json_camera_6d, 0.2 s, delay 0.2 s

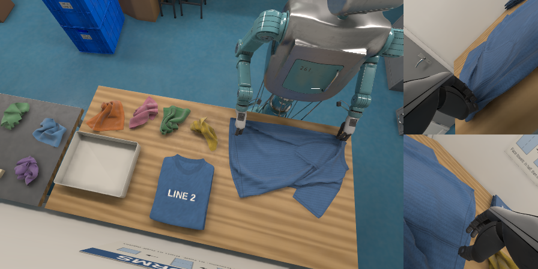R 211 -32 1224, 1 37 93, -20 91 -36, 32, tips 15 23 125, 21 70 125, 4 70 125. L 788 7 1247, -2 50 87, 19 -85 49, 0, tips 15 -43 123, 21 -57 125, 4 -56 125. Base. Camera 1982, -1 -37 -93
{"right": {"position": [0.211, -0.032, 1.224], "rotation": [0.979, 0.184, -0.083, -0.201, 0.909, -0.365], "gripper": 0.032, "thumb": [0.015, 0.023, 0.125], "index": [0.021, 0.070, 0.125], "middle": [0.004, 0.070, 0.125]}, "left": {"position": [0.788, 0.007, 1.247], "rotation": [-0.981, -0.181, 0.076, 0.195, -0.848, 0.493], "gripper": 0.000, "thumb": [0.015, -0.043, 0.123], "index": [0.021, -0.057, 0.125], "middle": [0.004, -0.056, 0.125]}, "base": [0.000, 0.000, 0.000]}

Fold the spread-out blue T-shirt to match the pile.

{"right": {"position": [0.211, -0.027, 1.223], "rotation": [0.980, 0.183, -0.083, -0.201, 0.909, -0.365], "gripper": 0.032, "thumb": [0.015, 0.024, 0.125], "index": [0.021, 0.070, 0.125], "middle": [0.004, 0.070, 0.125]}, "left": {"position": [0.788, 0.007, 1.248], "rotation": [-0.981, -0.181, 0.076, 0.195, -0.848, 0.493], "gripper": 0.000, "thumb": [0.021, -0.078, 0.102], "index": [0.020, -0.032, 0.112], "middle": [0.005, -0.044, 0.118]}, "base": [0.000, 0.000, 0.000]}
